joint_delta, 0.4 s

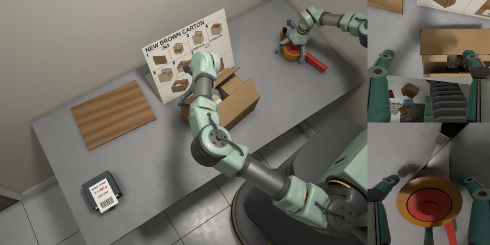R joints 82 46 -118 51 -92 72 -64, 560 -486 28, 0 0 -100, -70 -71 0, 129, tips 0 -72 147, 63 36 147, -63 36 146. L joints 106 24 -109 75 -103 98 -44, 590 151 260, 0 0 -100, 47 -88 0, 142, tips 0 82 146, 71 -41 147, -71 -41 146. Torso joints 420. Base. Camera 248 560 1252, 29 -27 -92, -68 -73 0

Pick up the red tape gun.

R500500500500500500500466t500514500i483490500m519490500 Lt500500500i500500500m500500500 B500500500
